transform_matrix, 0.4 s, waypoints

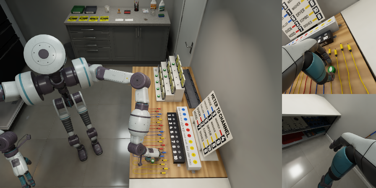R 578 -308 1098, 0 0 -100, 100 0 0, 119, tips 21 -14 152, 30 130 154, 6 130 155. L 771 439 886, 1 4 -100, -20 -98 -4, 33, tips 21 -31 153, 30 -85 155, 6 -85 155. Base. Camera 1201 93 2194, -60 32 -73, 46 89 1
right matrix: 0.001 1.000 0.001 0.578 1.000 -0.001 0.000 -0.308 0.000 0.001 -1.000 1.098; gripper: 0.119; thumb: 0.021 -0.014 0.152; index: 0.030 0.130 0.154; middle: 0.006 0.130 0.155
left matrix: 0.979 -0.205 0.014 0.771 -0.205 -0.978 0.040 0.439 0.006 -0.042 -0.999 0.886; gripper: 0.033; thumb: 0.021 -0.031 0.153; index: 0.030 -0.085 0.155; middle: 0.006 -0.085 0.155
base: 0.000 0.000 0.000

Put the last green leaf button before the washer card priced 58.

right matrix: 0.001 1.000 0.000 0.578 1.000 -0.001 0.000 -0.308 0.000 0.000 -1.000 1.097
left matrix: 0.978 -0.206 0.015 0.772 -0.206 -0.978 0.040 0.438 0.006 -0.042 -0.999 0.868; gripper: 0.018; thumb: 0.021 -0.037 0.153; index: 0.030 -0.075 0.155; middle: 0.006 -0.077 0.155
